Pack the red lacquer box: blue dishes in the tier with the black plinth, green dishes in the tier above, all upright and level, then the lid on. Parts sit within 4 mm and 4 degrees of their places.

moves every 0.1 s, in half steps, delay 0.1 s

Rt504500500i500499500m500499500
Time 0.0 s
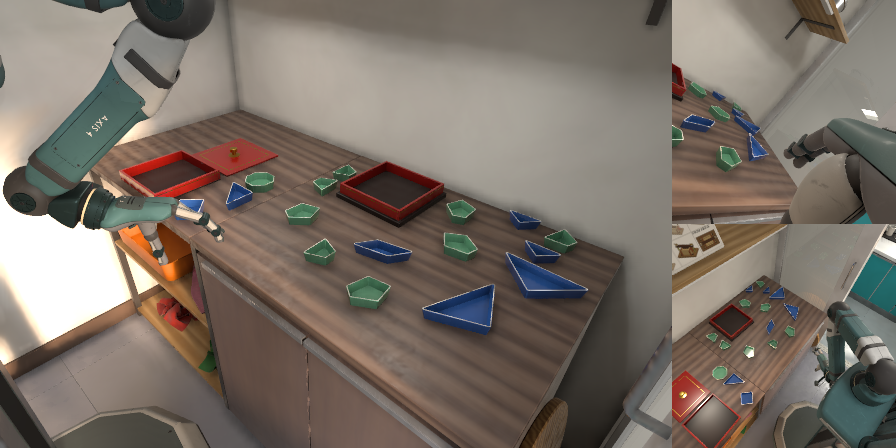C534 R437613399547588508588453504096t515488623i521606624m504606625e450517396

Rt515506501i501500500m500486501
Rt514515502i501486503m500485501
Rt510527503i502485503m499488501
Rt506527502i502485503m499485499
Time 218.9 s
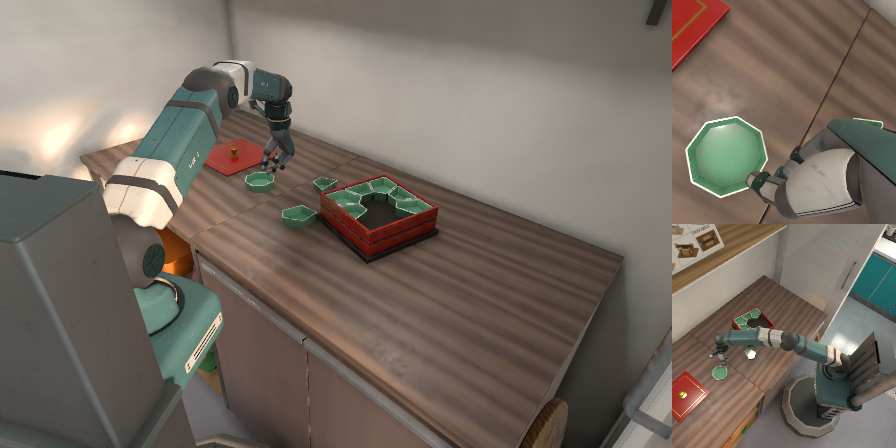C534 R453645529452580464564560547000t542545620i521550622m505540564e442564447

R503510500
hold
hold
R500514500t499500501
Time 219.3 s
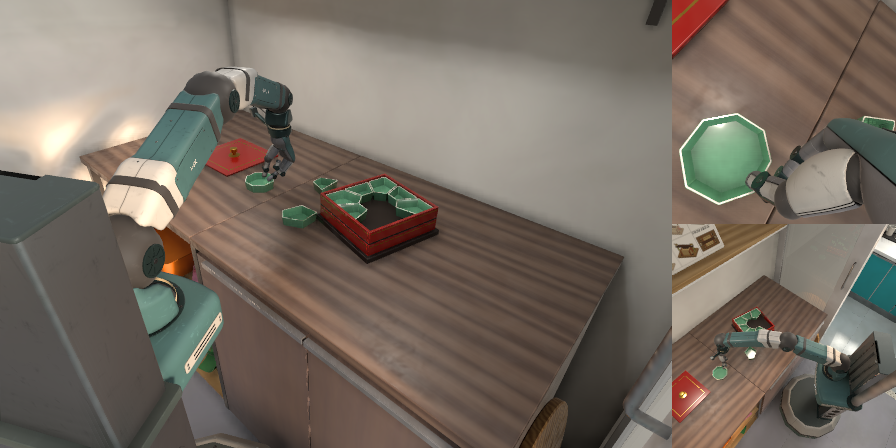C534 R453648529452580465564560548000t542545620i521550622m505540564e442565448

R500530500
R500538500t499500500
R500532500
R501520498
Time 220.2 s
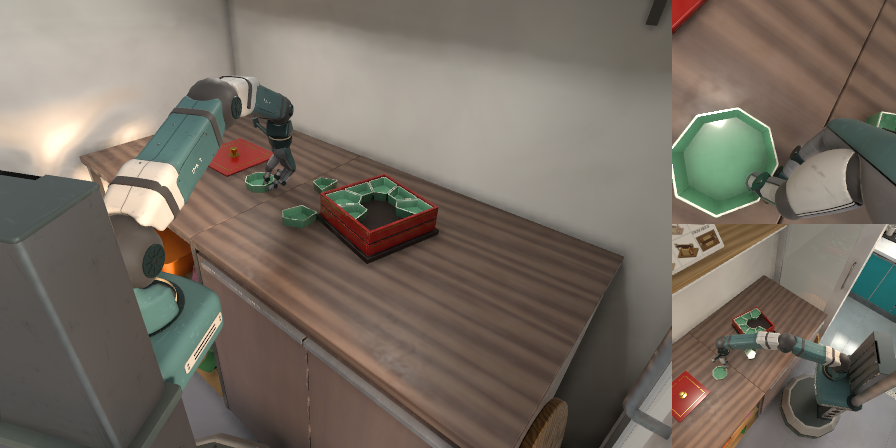C534 R453656529452580465564560548000t541545620i521550622m505540564e442568449

Rt489516494
Rt490516492i500497498
Rt491517492i500494497
Rt491516492i500492496
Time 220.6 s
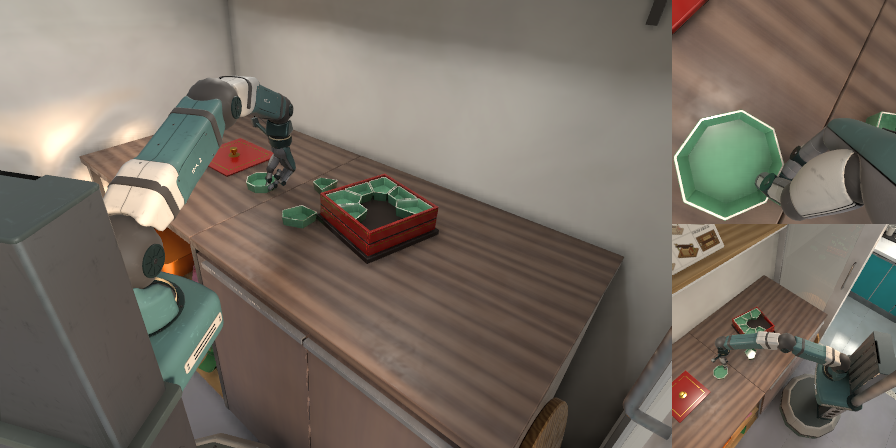C534 R453656529452580465564560548000t533550619i521551622m505540564e442568449

hold
Rt492512494i499494497
hold
hold
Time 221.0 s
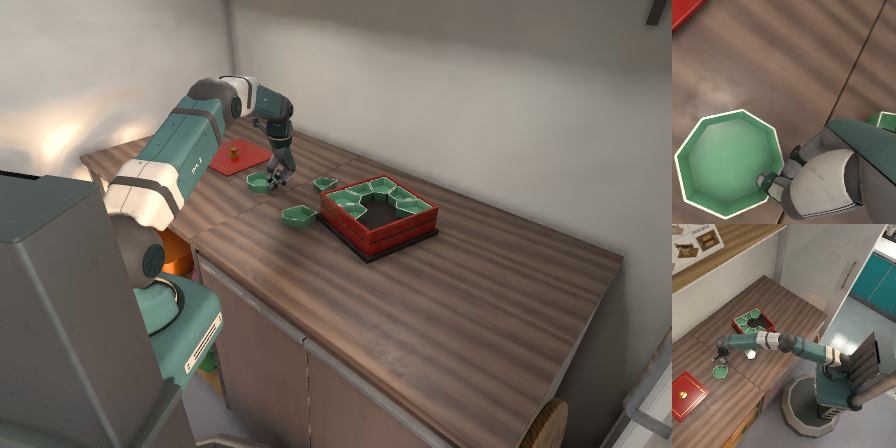C534 R453656529452580465564560548000t534551619i521550622m505540564e442568449

R500476500
R500446500
R502408501
R507386495500502500500
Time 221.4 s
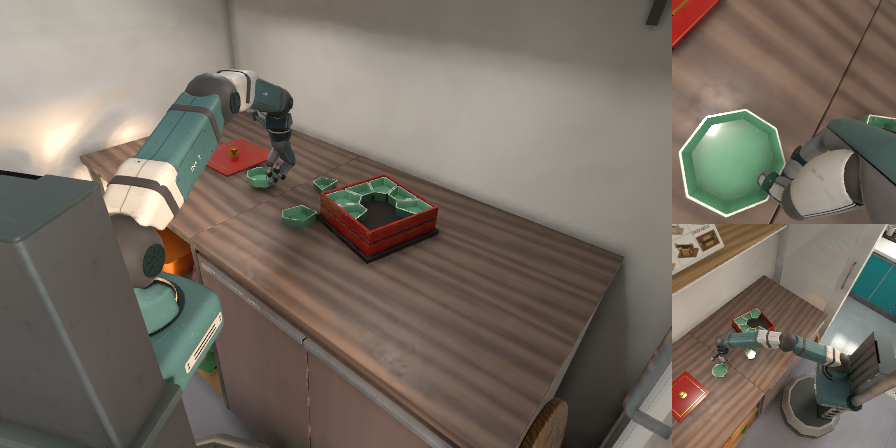C534 R453649529452580465565560547000t533552619i520551622m505540564e442566448

R532388474499512502500
R559406450497522500500
R584446429499532502500
R599480418500540500500
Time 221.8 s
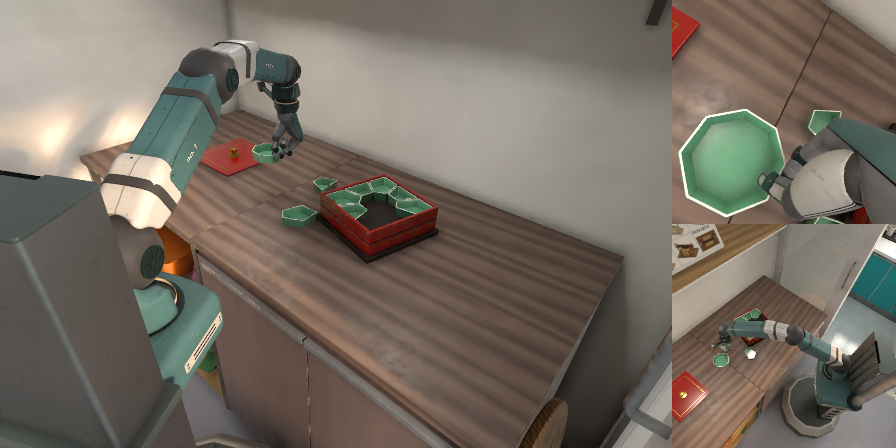C534 R462628522448580470569560540000t533552619i520551622m505540564e444554441

R604498412499542502500
R604498412497542500500
R604500412499544502500
R605500413500544500500
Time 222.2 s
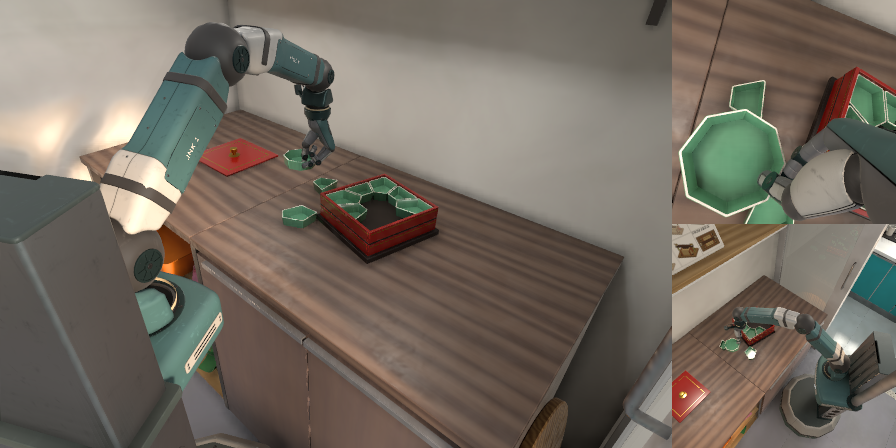C534 R483627505441580487578560517000t533552618i520551622m505540564e452542430

R605500413499544502500
R602500413499544502500
R602500413499546502500
R600500416500544500500
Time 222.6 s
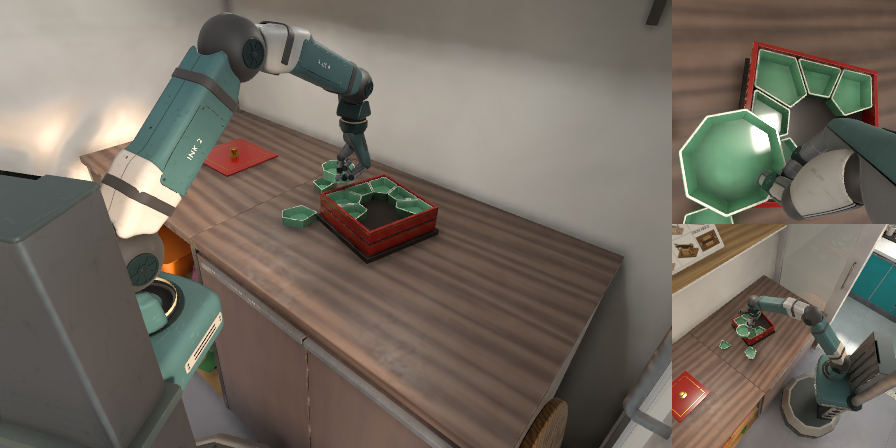C534 R504627488439579506579561490000t533552618i520551622m505540564e460537419

R594504424500540500500
R579512436500534500500
R547524461500520500500
R519532487500508500500
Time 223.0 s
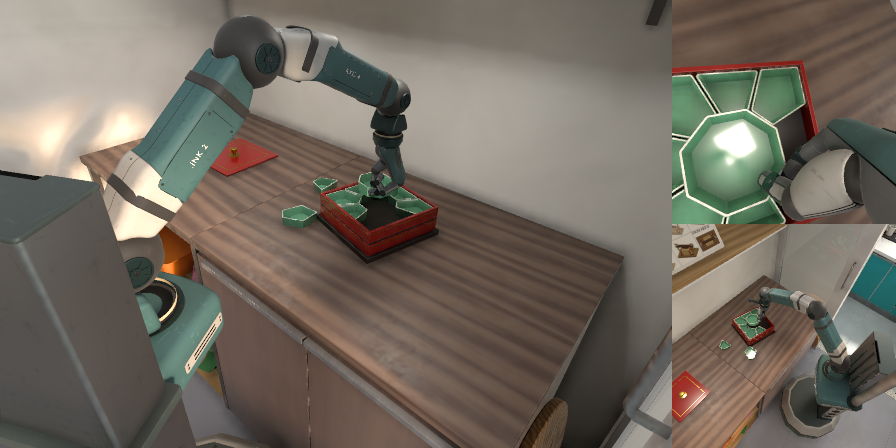C534 R523628473443579522573561469000t533552618i520551622m505540564e468537412

R502524501
R499510502
hold
hold
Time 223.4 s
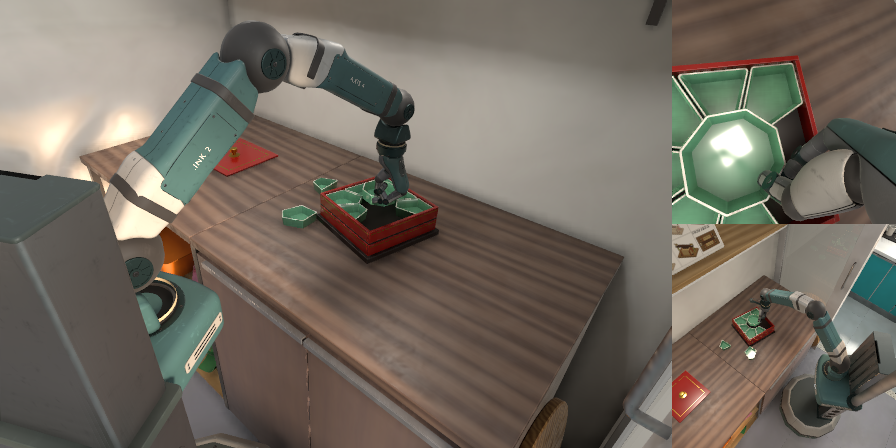C534 R524632473443579522573561468000t533552618i520551622m505540564e470539412

R497508503505500494500
R495518503508502491500t495506497i500496498
R494524501506502492500
R497526500
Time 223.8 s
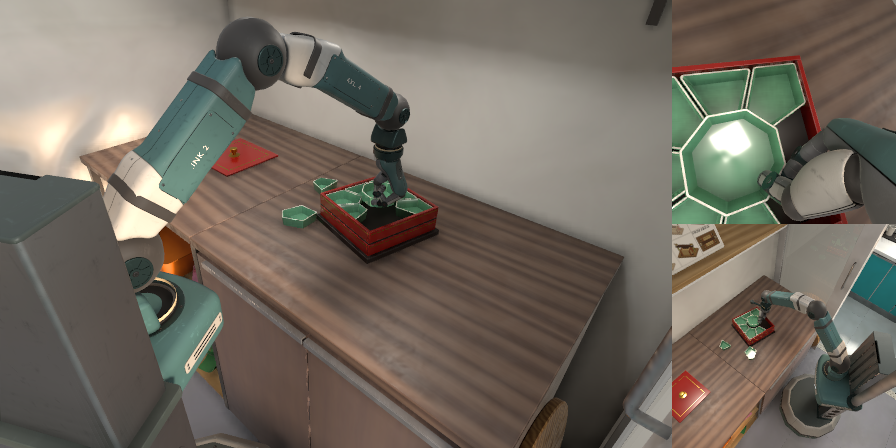C534 R523635473447581526575559469000t533552618i520551622m505540564e469537412

R500528500t495507497
R500528500
R500524497
R501518496
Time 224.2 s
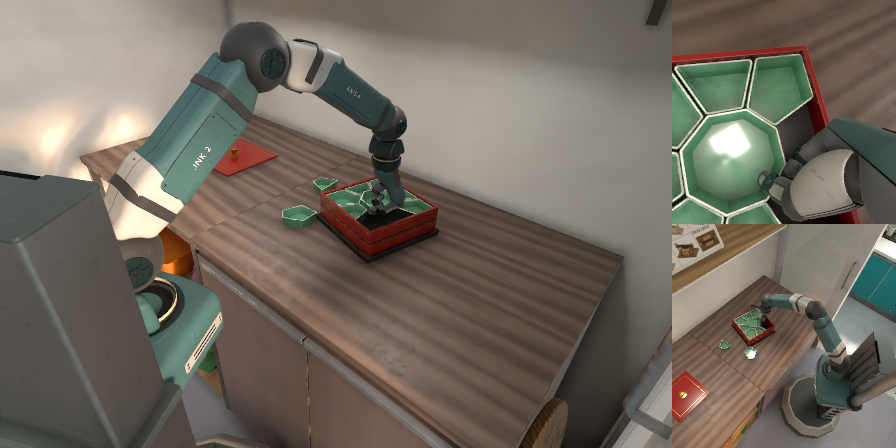C534 R523640473447581526575559470000t533552618i520551622m505540564e470539413

R500510497
hold
R500500500
hold
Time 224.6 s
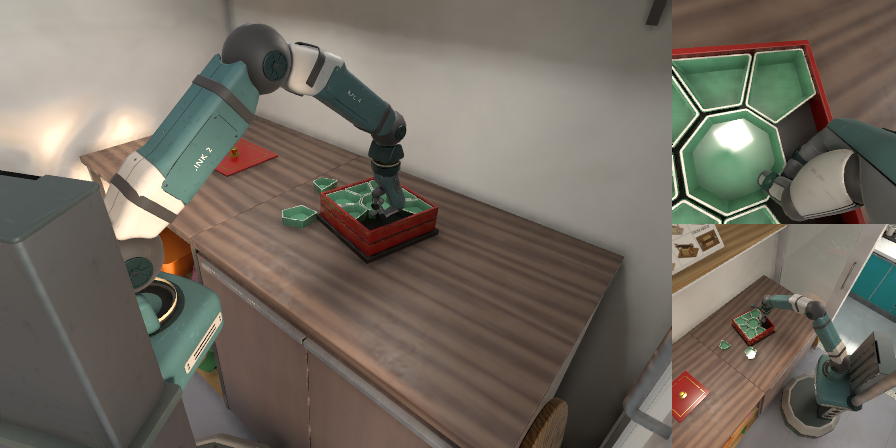C534 R523643473447581526575559470000t533552618i520551622m505540564e470539413

Rt502494503i500500501
Ri500500501
Rt502493503i500500499
Rt502495501i500500499
